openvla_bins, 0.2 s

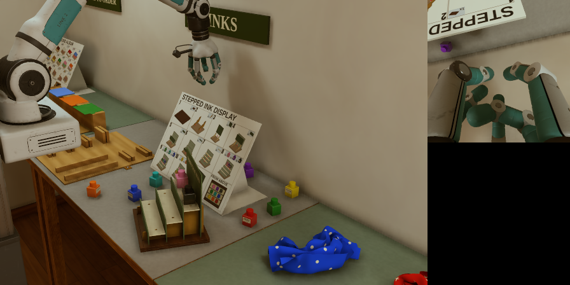R -25 -230 1705, 12 87 47, 47 -47 75, 31, tips 0 -25 147, 23 -8 147, -13 -17 94, -14 20 147, -23 -8 146. Base. Camera 1617, 0 -92 -38

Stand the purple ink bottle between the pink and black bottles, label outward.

138 140 122 123 95 113 50 128 128 128 128 128 128 128 128 128 128 128 128 128 128 128 128 128 128
